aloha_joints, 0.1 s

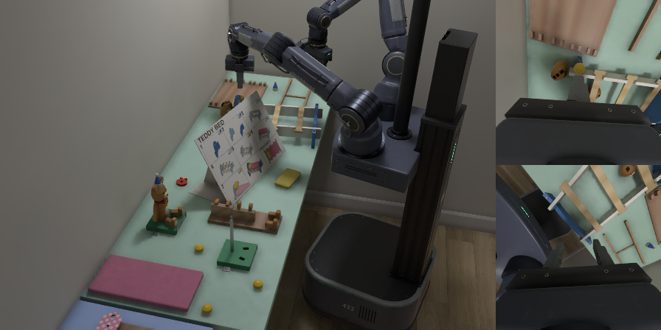R joints -6 22 39 114 -30 67 -13, 327 -45 232, 0 0 -100, 96 -28 0, 56. L joints -13 69 23 44 -40 80 -31, 627 -6 139, 1 -2 -100, -91 -42 0, 0. Torso joints 458. Base. Camera -421 1804 1191, 40 -72 -57, -87 -49 0
[-0.230, 1.213, 0.407, 0.762, -0.698, 1.391, -0.540, 0.00, -0.112, 0.379, 0.672, 1.986, -0.523, 1.173, -0.223, 0.50, 0.458, 0.000, 0.000, 0.000]

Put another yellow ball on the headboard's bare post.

[-0.194, 1.065, 0.407, 0.864, -0.642, 1.367, -0.377, 0.00, -0.113, 0.380, 0.672, 1.988, -0.525, 1.171, -0.222, 0.50, 0.458, 0.000, 0.000, 0.000]
